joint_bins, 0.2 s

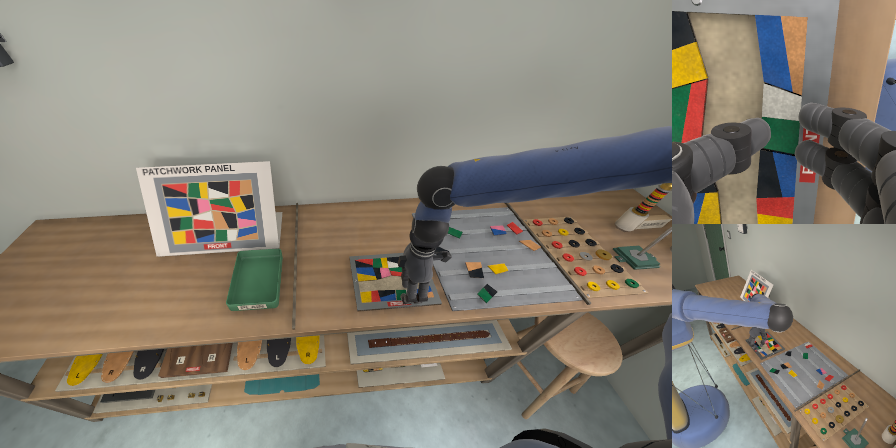R joints 94 51 -114 130 -73 -11 -12, 541 -256 38, 0 0 -100, -100 2 0, 19, tips 0 -21 176, 15 20 178, -15 20 178. Torso joints 718. Base. Head -5 45. Camera 137 -13 731, 71 -5 -71, -8 -100 0

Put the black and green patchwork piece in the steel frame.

132 135 130 131 125 132 152 32 128 128 128 128 128 128 128 128 128 128 128 128 128 128 128
